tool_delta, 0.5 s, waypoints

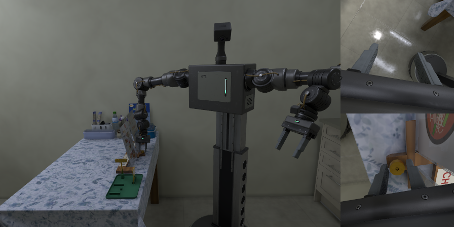R -234 663 1622, -8 100 0, -99 -8 -11, 34. L 412 324 755, -48 86 -15, -31 0 95, 70. Base. Camera 705, -1 23 97, 100 3 0

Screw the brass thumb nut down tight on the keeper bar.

R500499500500500483484 L500500500 B500500500
